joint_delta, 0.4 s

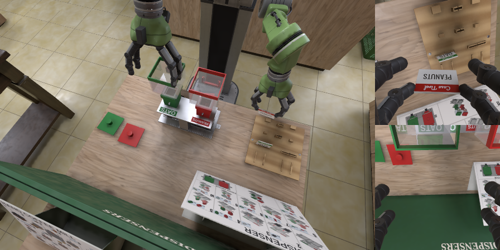R joints -17 1 83 42 48 -138 -22, 585 -63 1183, 30 1 -95, 0 100 1, 114, tips 19 -66 147, 18 65 147, -18 65 147, -18 -65 147. L joints 8 -24 63 74 36 -131 -69, 466 303 1002, 10 22 -97, 24 94 23, 72, tips 19 44 146, 18 -44 146, -18 -36 148, -18 36 147. Torso joints 841. Base. Camera 862 152 1575, -37 -17 -91, -35 94 -4

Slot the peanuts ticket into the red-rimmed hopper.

R499502498501497502500500t500499500i500501500m500501500r500500500 L403308556691532470609501t500500500i500500500m500513498r500487498 B500500500
